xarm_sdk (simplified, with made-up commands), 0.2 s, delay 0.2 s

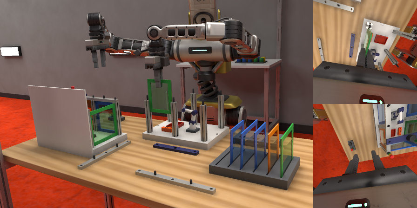R 380 -401 315, 0 0 -100, 100 -9 0, 39. L 442 -50 242, 0 0 -100, -100 8 0, 2. Base. Camera 1548 579 477, -84 -49 -24, -49 87 -7
right.set_servo_cartesian([379.5, -400.6, 315.1, 179.9, -0.1, 85.1])
right.set_gripper_position(301)
left.set_servo_cartesian([442.3, -50.2, 242.4, 179.8, -0.3, -94.7])
left.set_gripper_position(17)
base.move(0.0, 0.0, 0.0)

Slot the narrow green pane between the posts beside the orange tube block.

right.set_servo_cartesian([379.5, -400.5, 314.9, 179.9, 0.0, 85.1])
left.set_servo_cartesian([442.3, -50.1, 178.4, 179.8, -0.4, -94.7])
left.set_gripper_position(0)
base.move(0.1, 0.1, 0.0)
